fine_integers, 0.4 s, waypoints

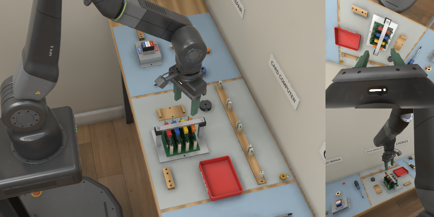R 508 -47 192, 1 0 -100, -42 91 -1, 64. Base. Camera 255 -790 1121, 15 62 -77, 97 -24 0
50753,-4714,19163,-6798,30619,-71,6357,0,0,0

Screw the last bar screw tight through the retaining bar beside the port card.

50060,-4807,19624,-7168,30598,-23,6383,7,16,2
